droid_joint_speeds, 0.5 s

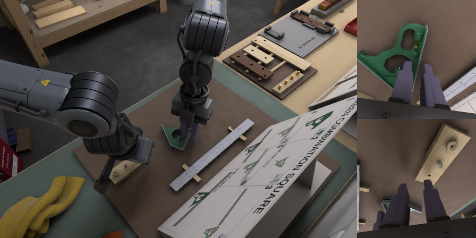R joints 82 27 -97 71 -72 17 13, 539 -125 64, -16 32 -93, -85 -53 -3, 25. L joints 78 12 -93 68 -70 -7 78, 559 22 37, 7 -15 -99, 92 40 0, 17. Torso joints 622. Base. Camera 850 -277 622, -47 42 -78, 68 73 -1

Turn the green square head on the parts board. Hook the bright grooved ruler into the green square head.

[0.20, -0.08, -0.26, 0.34, 0.05, -0.23, 0.16, 0.73, 0.06, 0.06, -0.01, 0.09, -0.02, 0.05, -0.18, 0.52, 0.003, 0.000, 0.000, 0.000]
